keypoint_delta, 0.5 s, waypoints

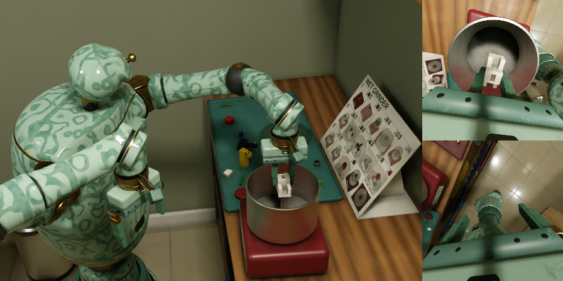R -195 763 799, 1 100 0, -60 1 -80, 110. L 140 846 1032, 0 100 0, -100 0 -4, 31. Base. Camera 1091, -3 57 82, 100 6 0

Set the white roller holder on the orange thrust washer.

R500500500 L501507500509501501492501500 B500500500
